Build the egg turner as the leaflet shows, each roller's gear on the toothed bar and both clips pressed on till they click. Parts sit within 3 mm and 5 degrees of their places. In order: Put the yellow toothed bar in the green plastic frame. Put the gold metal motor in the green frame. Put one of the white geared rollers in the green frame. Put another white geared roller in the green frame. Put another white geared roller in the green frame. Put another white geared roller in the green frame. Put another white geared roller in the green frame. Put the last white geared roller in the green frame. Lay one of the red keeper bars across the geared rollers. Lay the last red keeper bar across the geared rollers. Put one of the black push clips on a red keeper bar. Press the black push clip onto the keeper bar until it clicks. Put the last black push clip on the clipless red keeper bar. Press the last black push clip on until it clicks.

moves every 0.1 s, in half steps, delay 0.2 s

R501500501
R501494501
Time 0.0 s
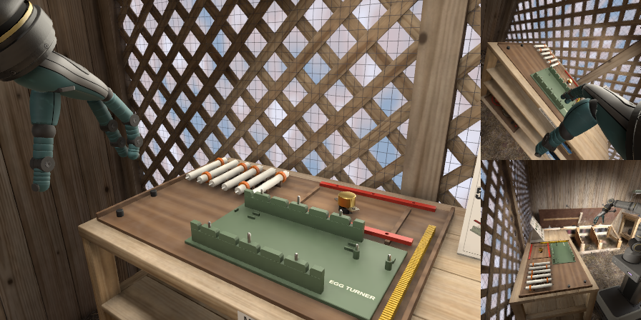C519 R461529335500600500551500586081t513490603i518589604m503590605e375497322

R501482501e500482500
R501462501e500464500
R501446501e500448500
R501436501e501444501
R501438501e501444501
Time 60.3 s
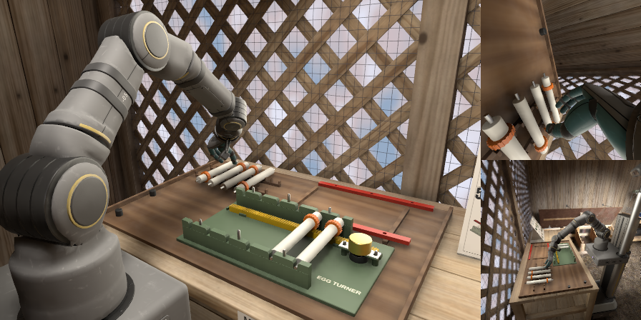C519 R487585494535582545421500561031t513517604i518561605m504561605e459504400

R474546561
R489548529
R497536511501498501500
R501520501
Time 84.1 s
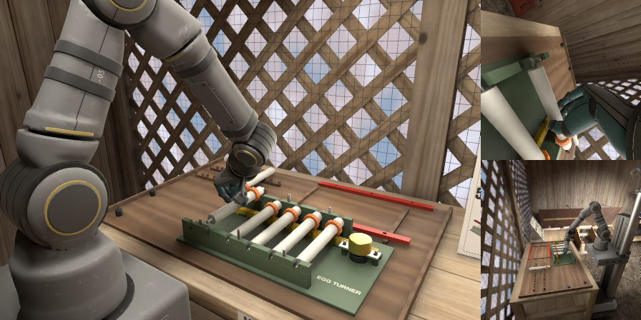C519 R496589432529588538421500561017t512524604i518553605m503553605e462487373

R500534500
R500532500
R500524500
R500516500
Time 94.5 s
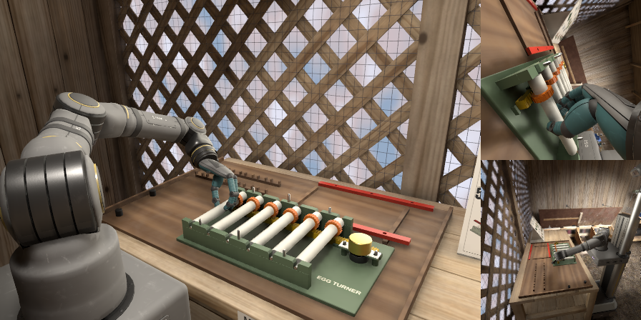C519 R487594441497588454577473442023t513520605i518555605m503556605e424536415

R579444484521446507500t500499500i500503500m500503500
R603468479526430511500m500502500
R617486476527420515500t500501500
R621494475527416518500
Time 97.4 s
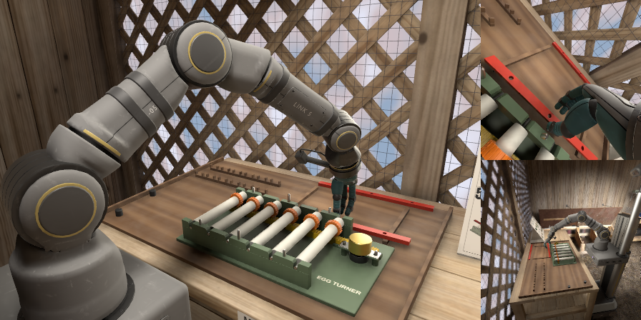C519 R552597431489598484558519579026t513520605i518558605m504558605e484508385

R500518500t500506500i499495500m500495500
R500512500i500495500
R500506500t500505500i500495500m500495500
R500502500t500505500i500495500m500495500
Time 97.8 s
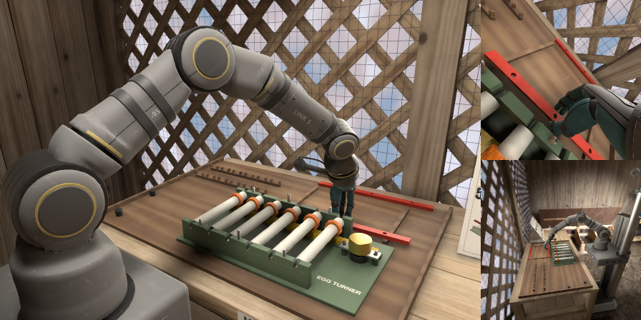C519 R552601431489598484558519579021t513523605i518556605m504556605e485510386

Rt499500500i500498500m500495500
Rt500504498i500498499m500500499
Rt501509497i500496498m500500499
hold
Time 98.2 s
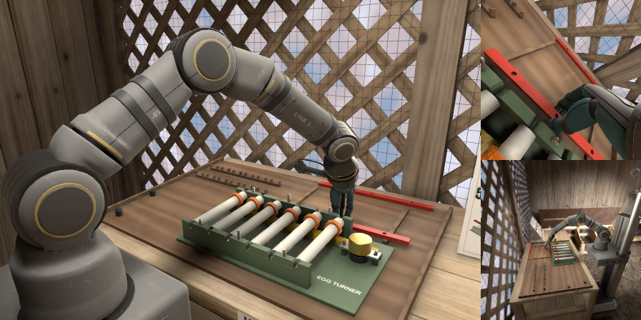C519 R552602431489598484558519579014t513525605i518552606m504552606e485510386

Rm500498499
Rt500507499
R500490500
R500472500
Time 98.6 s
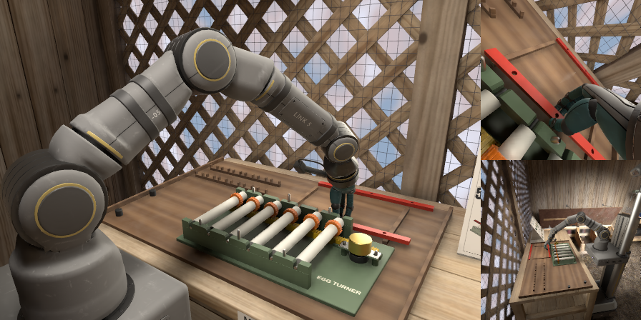C519 R552602431489598484558519579013t513527604i518552605m504553605e485510386

R492444503
R475418506
R447404515
R417406526499500501500
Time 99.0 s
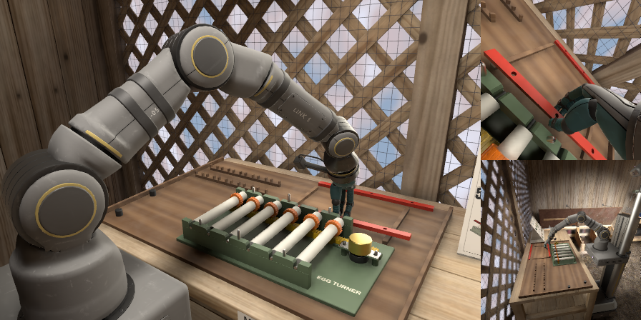C519 R552599431489598484558519579013t513527605i518552605m503553605e484508385

R393418533
R385432536497502503500
R399462530
R430504521
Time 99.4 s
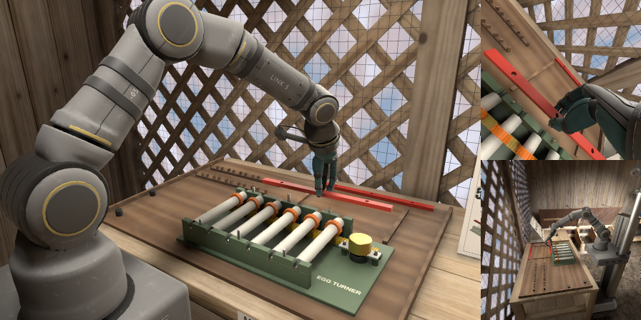C519 R540583435489598484558520579013t513527605i518552605m503553605e473497384

R461532512
R485538505
R496526502
hold
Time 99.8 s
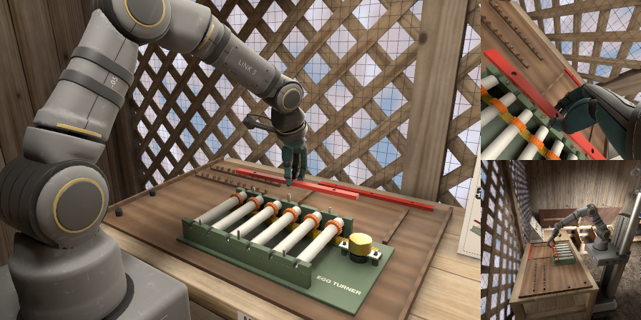C519 R526581439488598483558521579013t513527605i518552605m503553605e464492383

hold
hold
hold
R500514500503504500500
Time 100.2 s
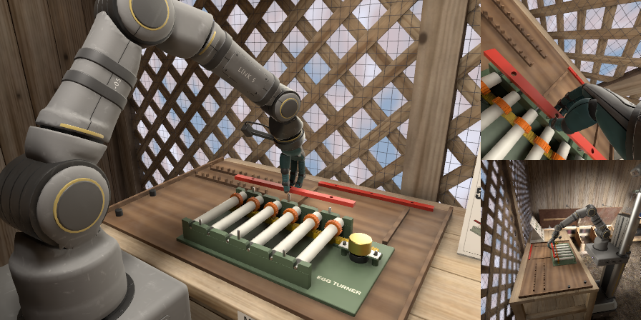C519 R525584439488598483558521579013t513527605i518552605m503553605e465493384

R499528499504506498500
R499536499504504498500
R500534497
R501524499
R501518499
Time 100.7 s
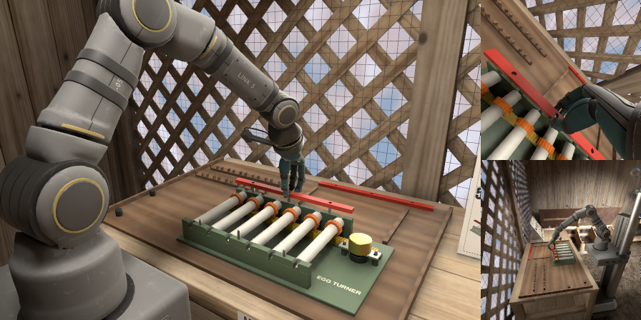C519 R525588439488598485560519578013t513527605i518552605m503553605e466494384

hold
hold
hold
R500504500t501504499i500498500m500499500
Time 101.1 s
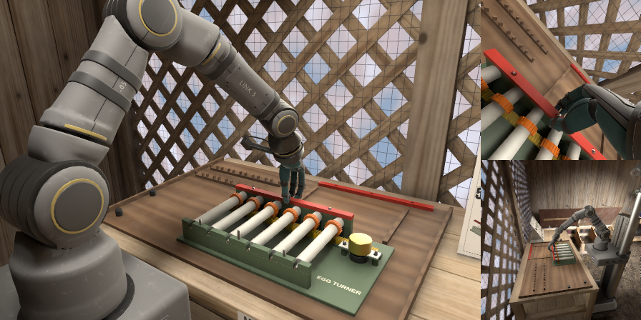C519 R525591439488598486560519578013t513527605i518552605m503552605e467495385

Rt500501500i500500501m500500501
Rt500499500i500501500m500501500
R500498500t500498500i500502500m500502500
R500478500t500498499i500502499m500503499
R500456500t500497500i500503500m500503500
R501438499t500495500i500504500m500504500
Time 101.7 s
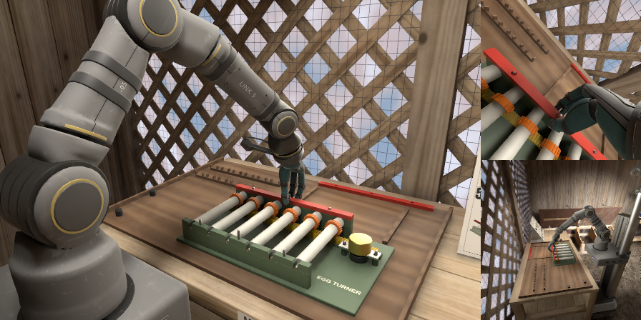C519 R525592439488598486560519578016t513525605i518553605m503554605e467495385

R501430499
R501440499
R501456499i500501500
R500478500
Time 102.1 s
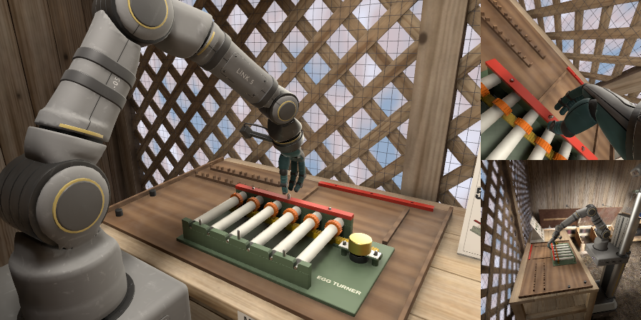C519 R525583439488598486560519578024t513521605i518557605m503558605e464492383

Ri500501500
hold
hold
B500496500
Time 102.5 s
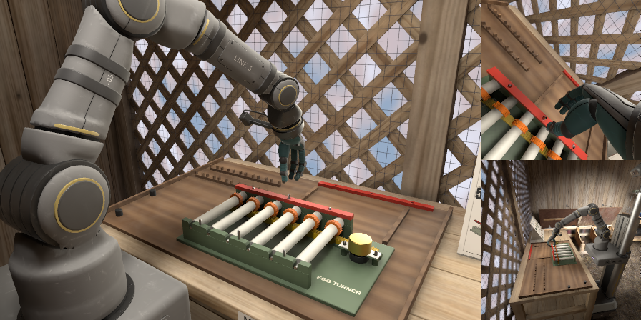C519 R525578439488598486560519578026t513520605i518558605m503558605e462490381

B500485500
B500469500
B501455500
B501445500
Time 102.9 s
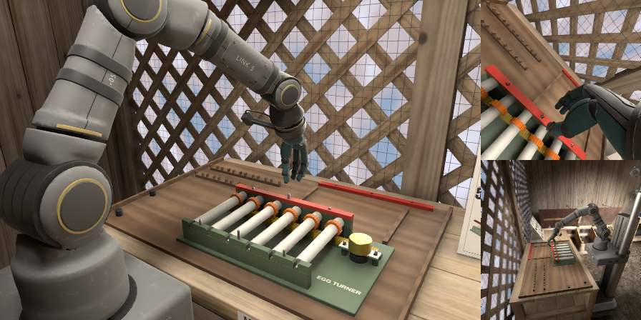C519 R527578438488598485560519578026t513520605i518559605m503558605e464490380

B501442501
R500498500 B500444501
B500452500
B500465500
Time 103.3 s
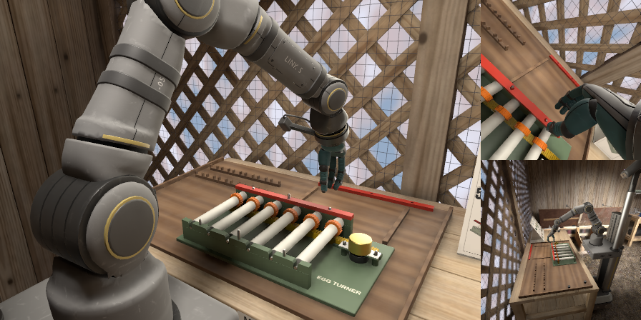C519 R546578423488598486560519578026t513520605i518559605m503558605e481490367

B501481500
hold
hold
hold
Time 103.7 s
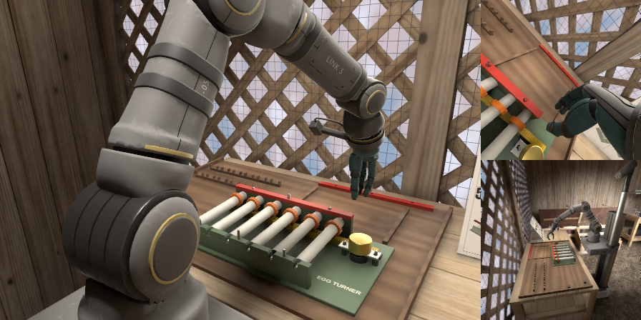C519 R556577415488598486560519578026t513520605i518559605m503558605e493490358

hold
hold
hold
R503500503501500499500t500502500i500499500
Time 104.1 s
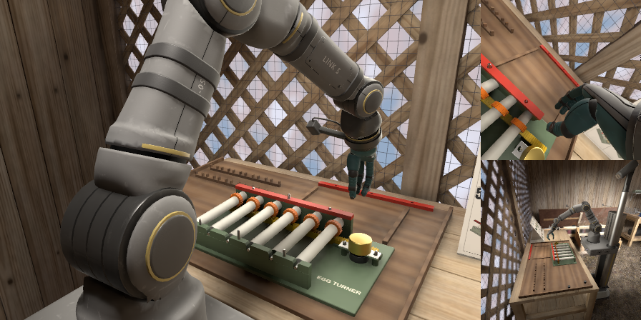C519 R556577416488598486560519578026t513520605i518559605m503558605e493490358

R510500515507500496500t500504499i500498500
R519504535514500488500t501508498i499496499m500498499
R534506563526500478500t500502500i500499500m500500501
R546510588538500470500t500504499i500498499m500499500
R557514608546498464500t500504500i500497500m500499500
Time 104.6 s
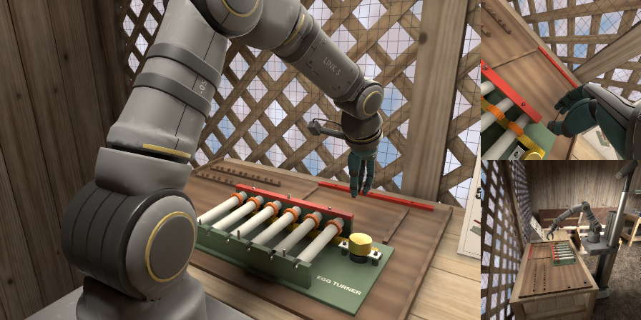C519 R557578418490599489560515578021t513524604i518557605m503558605e494491358

R565516620549498461500t500497501i500501501m500499500
R571516626546500464500i500502501
R572510630545502468500
R573508631540502472500t500498500
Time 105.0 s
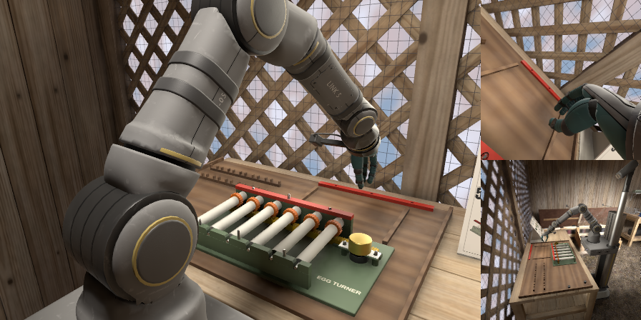C519 R566580436509599512559485579016t513527604i518555605m503557605e503496359

R573510631535500475500
R573520626529500478500
R566534616524500481500
R546552583518500487500
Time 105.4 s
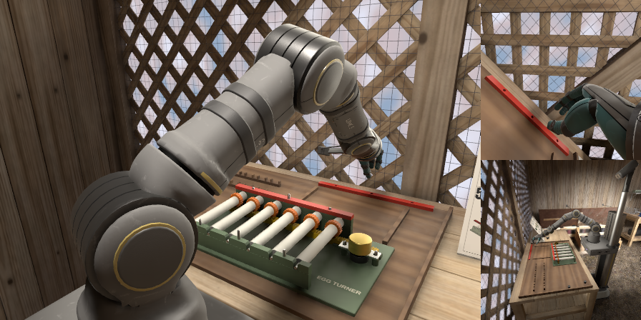C519 R578582458525591533555458573022t513522605i518557606m503557605e518514363

R525562549
R512554520
R504538507
R501520501
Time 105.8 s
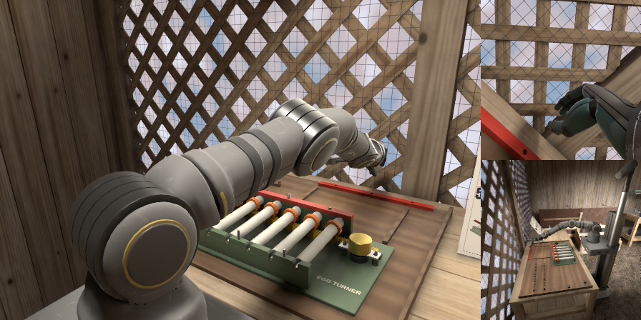C519 R587589474532585543551447568022t513522605i518557606m503557605e520538373

hold
hold
hold
R500512500
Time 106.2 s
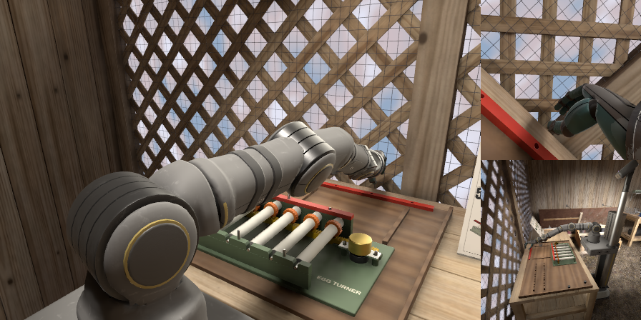C519 R588595475532584543551446567022t513522605i518557606m503557605e519544374

R500524500
R497534500
R499532499
R499524499501502499500
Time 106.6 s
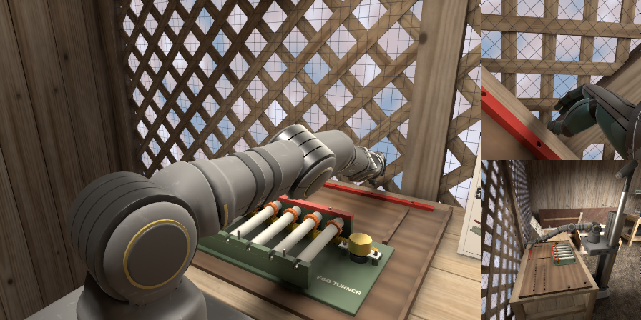C519 R588596475532584544551446567022t513522605i518557606m503557605e519546374

R500516497
R497512489500502500500
R488506480
R481502476
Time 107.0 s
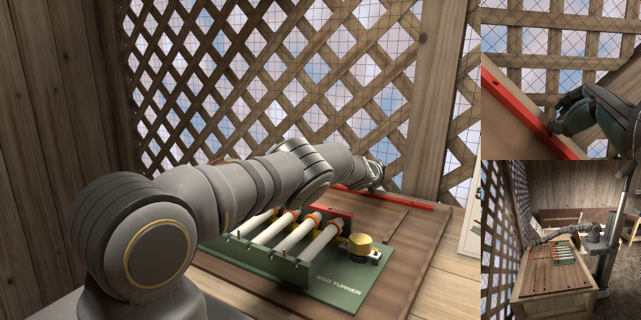C519 R587601475533584544551445567021t513523604i518557606m503557605e519550374

R477500475500498500500t499495501e534464458
R480500478t499494501
R486496483t499494501
R491482492t499494501
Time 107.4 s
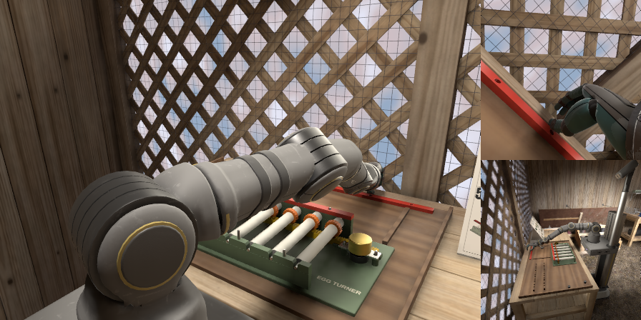C519 R585601472533584543551445567018t513526604i518557606m503557605e523545370

R497470497497500503500
R497466497490500507500t500494501
R496476493482500513500t500499500
R493486487474500519500t501502500
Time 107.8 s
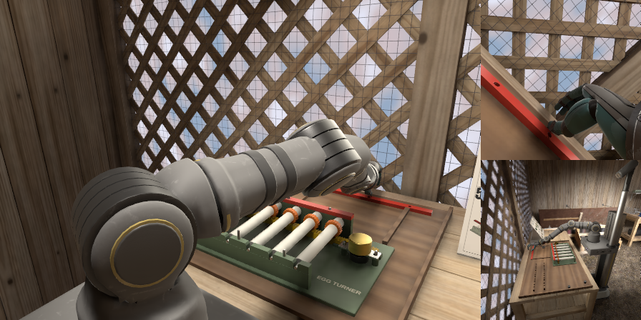C519 R583599470533584543551446567023t512521605i518557606m503557605e526541367

R495490485472502520500t501503499
R498480487476502519500
R498472490481502517500
R498474490479502516500
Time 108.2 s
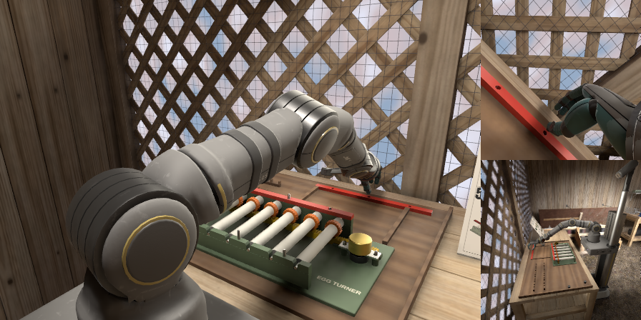C519 R582598468524592532555460574023t513521605i518557606m503557605e518531374

R497484489476502516500
R497498486476502516500
R497510486478502515500
R497520489483502512500
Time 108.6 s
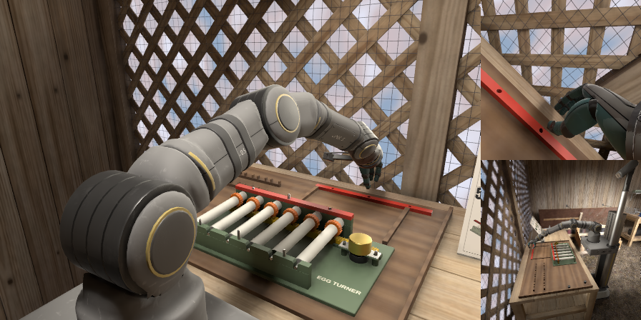C519 R581594466515597520559475577022t513522604i518557606m503557605e508532382

R498522493
hold
R501506499
hold
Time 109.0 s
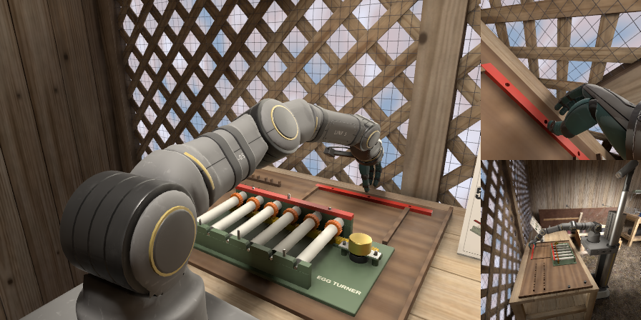C519 R580597464508599510561488578022t513522604i518557606m503557605e508537383

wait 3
R501496499t500499500i500501500m500501500
R503506497t500498500i500502500m500502500
R504518498499500501500
R504528498
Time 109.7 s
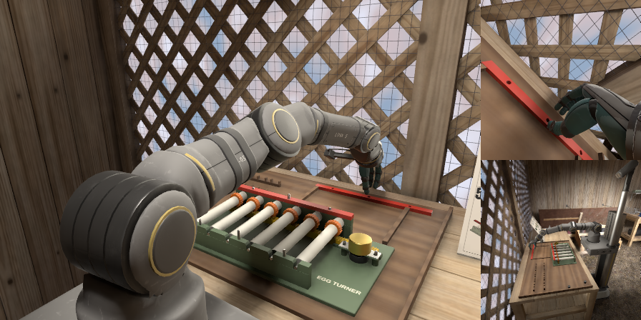C519 R580598464508599509561488578023t513522604i518557606m503557605e509538383

R503526500t500502500i500496500m500497500
R501520499t500504500i500494500m500495500
R500512500t500504500i500494500m500495500
R500508500t500504501i500493500m500495500
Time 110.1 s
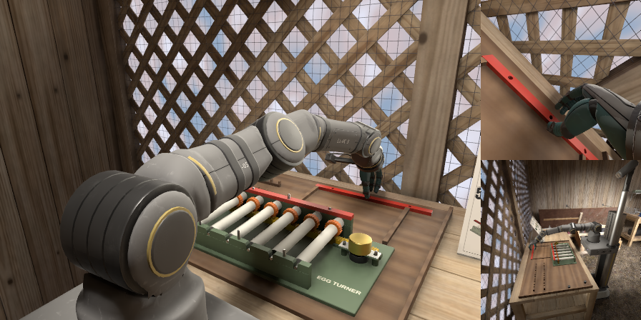C519 R580601464507599509561489579025t513520604i518558606m503558605e510542382

R500504500i500494500m500495500
Rt500504500i500495500m500495500
R500502497499500501500t500504500i500499499m500495500
Rt500505498i500494498m500499499
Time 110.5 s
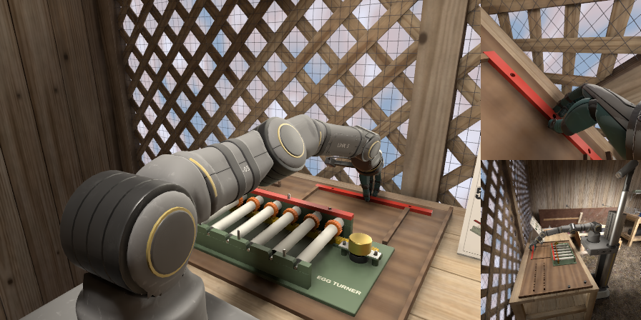C519 R580603464507599509561489579014t513525605i518551606m503552605e510544382

Rt500508497i499492497m500498498
hold
hold
R500500497t500503499i500496499m500499499
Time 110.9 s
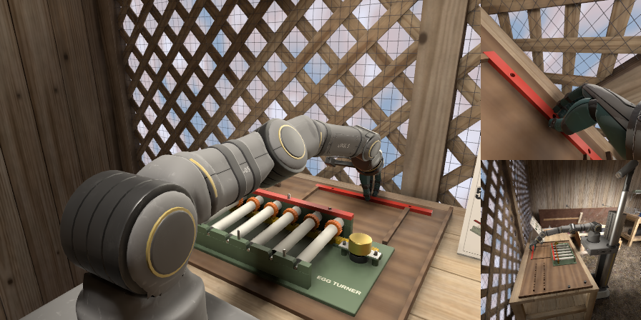C519 R580603464507599509561489579011t513527604i518550606m503551605e511544382

R500498497t500499500i501500500m500500501
R500496497t500499500i501501500m500501500
R501492499t500498500i500502500m500502500
R501480499t500497501i500502500m500503500
R501468499t500497500i500502500m500503500
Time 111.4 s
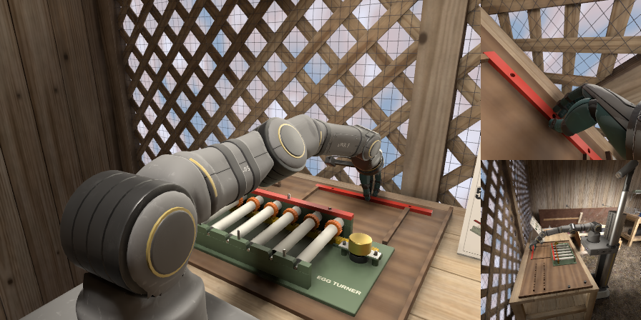C519 R580603464507599508561489579013t513526604i518552606m503552605e511544382

R500466500t500495500i500507499m500506500
R500470500
Rt500498500
Ri500501500
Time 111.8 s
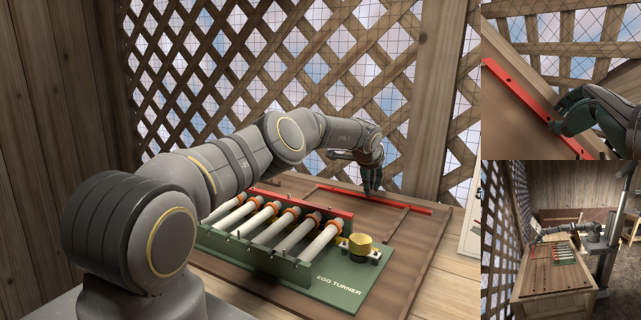C519 R580598464506599508561490579022t512521604i518556606m503557605e510541382

hold
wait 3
R500502497
hold
hold
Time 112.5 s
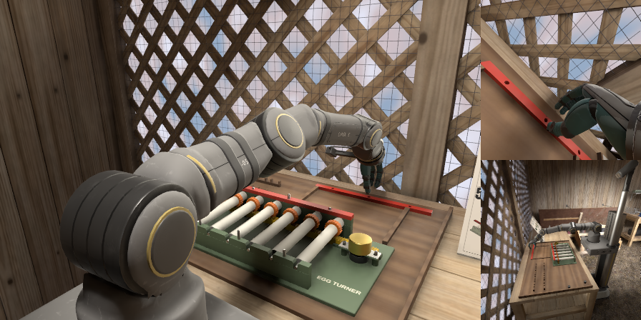C519 R580597464506599508561490579026t512520604i518558605m503559605e510540382

R500500500
hold
hold
hold
R500512500
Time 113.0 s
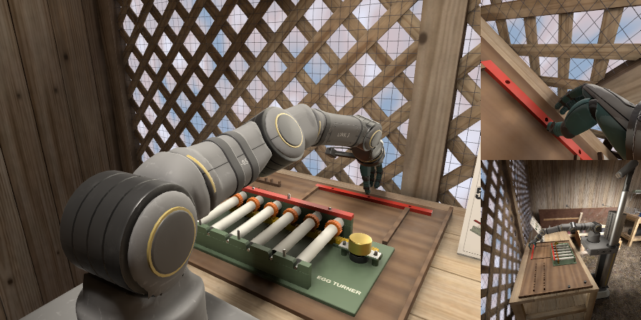C519 R580597464506599508561490579026t512520604i518558605m503559605e510540382

R500524500500498500500
R500532500
R501528499
R501520499
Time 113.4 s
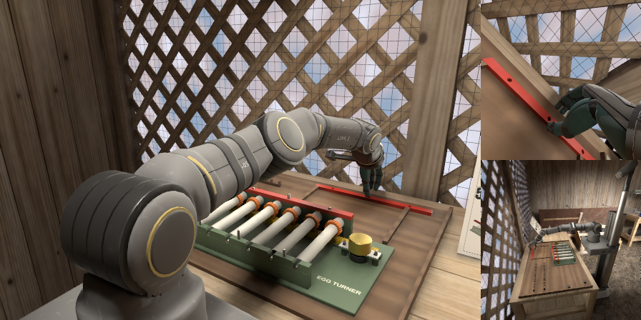C519 R580600464506599508560490579026t512520604i518558605m503559605e510541382

R501512499
R500508500
hold
hold
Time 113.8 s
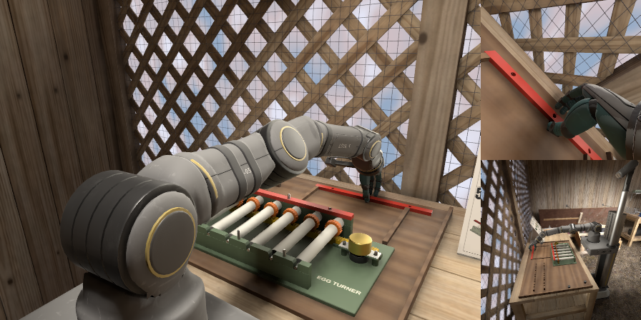C519 R580603464506599508560490579026t512520604i518558605m503559605e511545382

Rt501500500
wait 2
Rt501505500i500495500m500495500
R500500500
Ri500495500m500495500
Rt500504500i500495500m500495500
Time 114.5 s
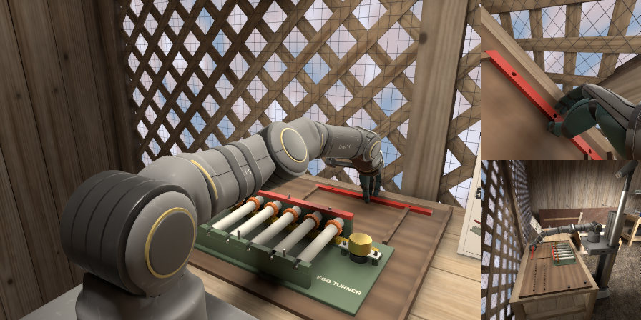C519 R580603464506599508560490579024t512521604i518557605m503558605e511545381

Rt500504500i500495500m500495500
Rt500504500i499499500m500494500
Rt500501499i499498499m500499499
Rt501505498i499495498m500498498
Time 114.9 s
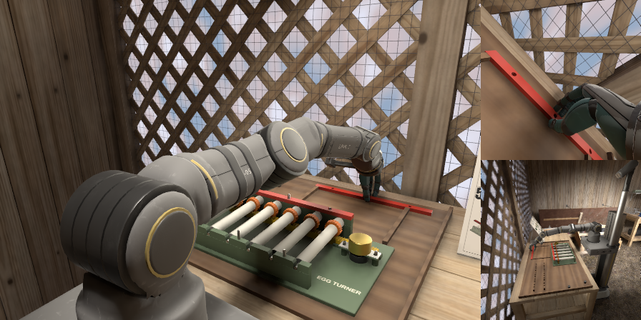C519 R580603464506599508560490579014t513526605i518552606m503552606e511545381

Rt501506498i500494498
Rm500497499
Rt500506499
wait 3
R500490497
R500480497
R496472490
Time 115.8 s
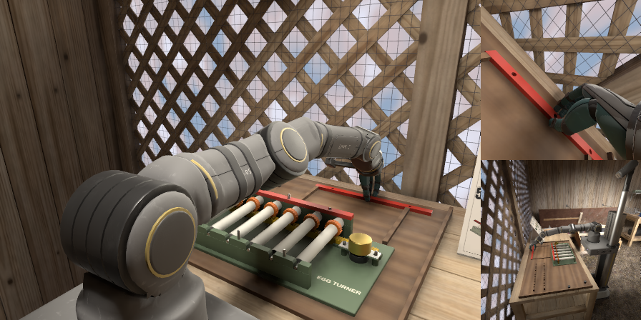C519 R580604464506599508560490579012t513527604i518551605m503552606e511545381

R488472480
R477476467m501496499
R467486457t500503499i500497499
R468494461
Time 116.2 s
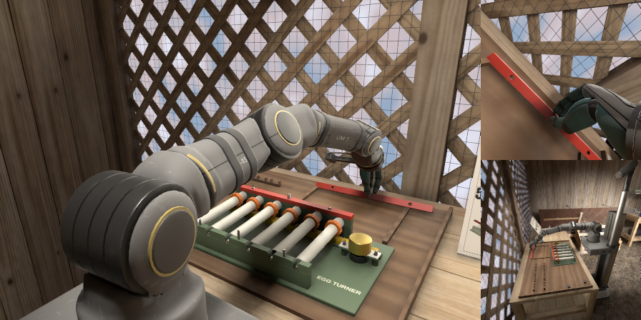C519 R579599463507599509560489579005t513531603i518547604m503551605e509539383

R475496471i500499500
Rt500497502i500503502m500499501
Rt500499502i500500502m500496501
R500498497t500501501i500498501
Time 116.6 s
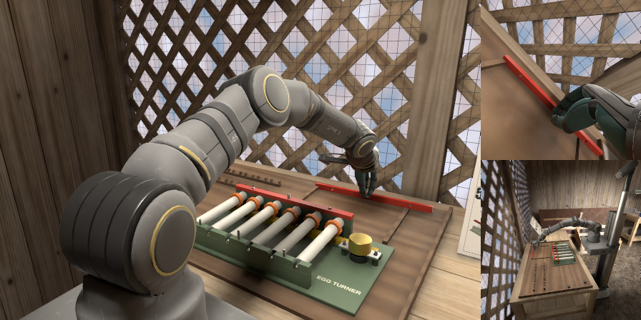C519 R574598457507599509560489579001t513533603i518546604m504548605e505524382

Rt500504500i500495500m500495500
Rt500505500i500495500
Rt500501500i500498500m500499500
Rt500505498i499495498m500497498
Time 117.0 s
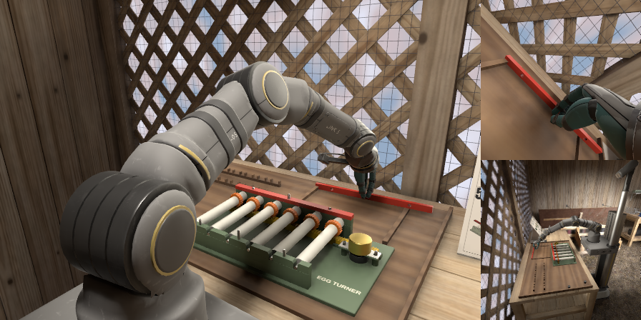C519 R574598456506599508560489579000t513534604i518544606m504543606e504523382

R501498499t501507498i499494498
R500490500t500502499i500500499m500502500
R503482500t500493500i500508500m500510501
R507480507t500487500i500514500m500513500
R514484514499502501500t500487500i500513500m500513500
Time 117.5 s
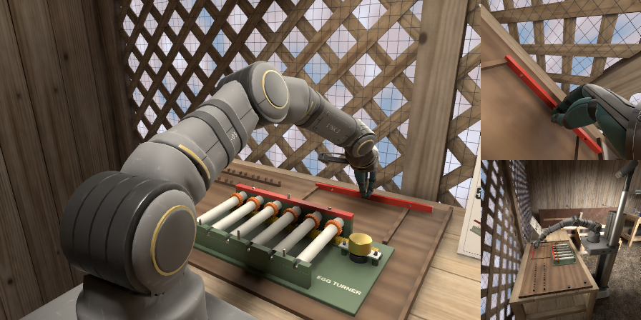C519 R574597456506599508560490579000t512535604i518543605m504543605e504523382

R520490522497502503500
R523492525497504503500t500496500
R523494525497502503500
R519496521497502503500
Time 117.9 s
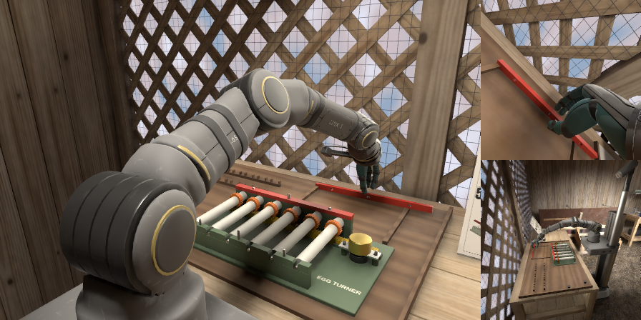C519 R576595459505600507561491579022t512522604i518557605m504557605e504526383

R513500512
R507504507
R503502503
hold
